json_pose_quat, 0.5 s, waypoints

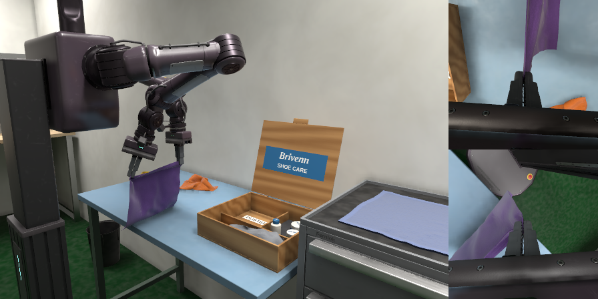R 185 -60 210, -25 28 -93, -80 48 36, 2. L 404 -56 211, 0 -7 -100, 0 100 -7, 2. Base. Camera -363 -1035 523, 71 68 -21, 69 -72 0
{"right": {"position": [0.185, -0.060, 0.210], "rotation": [0.045, 0.473, -0.860, -0.187], "gripper": 0.002}, "left": {"position": [0.404, -0.056, 0.211], "rotation": [0.002, 0.001, -0.999, 0.035], "gripper": 0.002}, "base": [0.000, 0.000, 0.000]}

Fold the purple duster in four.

{"right": {"position": [0.183, -0.117, 0.172], "rotation": [0.055, 0.479, -0.860, -0.169], "gripper": 0.000}, "left": {"position": [0.403, -0.113, 0.174], "rotation": [-0.002, 0.001, -0.998, 0.057], "gripper": 0.000}}
